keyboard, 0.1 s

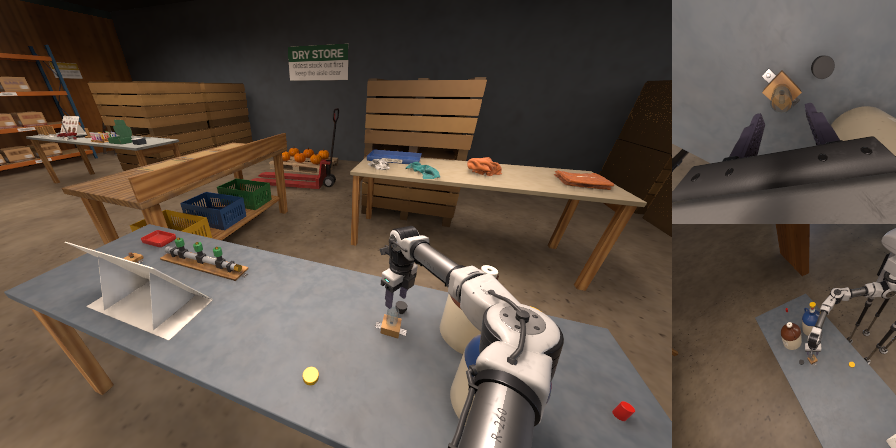R 190 590 597, 1 100 0, 79 -1 62, 58. Base. Camera 727, 0 47 88, 100 0 0

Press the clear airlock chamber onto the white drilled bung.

> a1 f10 s1
